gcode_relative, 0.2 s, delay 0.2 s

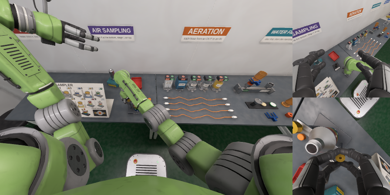R 523 153 135, 0 0 -100, -69 73 0, 0, tips 19 -7 141, 18 3 140, -18 3 143, -18 -6 143. L 517 250 595, 62 -54 -57, -66 -75 0, 85, tips 18 50 147, 18 -50 147, -18 -50 147, -18 50 147. Base. Camera 105 3 784, 57 2 -82, 3 -100 0

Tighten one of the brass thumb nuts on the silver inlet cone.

T1 G91 G1 X-0.2 Y0.5 Z0.6 A0.0 B0.0 C0.0 S6.9
T1 M100 (thumb) -0.8 -24.9 16.2
T1 M100 (index) 0.0 34.5 23.5
T1 M100 (middle) 0.0 40.1 27.7
T1 M100 (ring) 0.0 -39.8 28.0
T2 G91 G1 X0.0 Y0.0 Z0.0 A0.0 B0.0 C0.0 S84.9
